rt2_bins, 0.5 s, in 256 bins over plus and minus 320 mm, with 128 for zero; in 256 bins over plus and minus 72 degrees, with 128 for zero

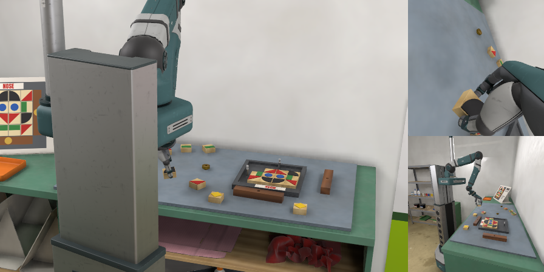R 366 130 91, 17 -19 -97, 75 67 0, 21, tips 15 22 124, 15 72 125, 6 44 64. Base. Camera -1081 -833 821, 82 47 -33, 51 -86 2

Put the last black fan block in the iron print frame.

0 175 100 129 128 128 103 237 128 128 128 128 128 128 128 129 128 128 128 128
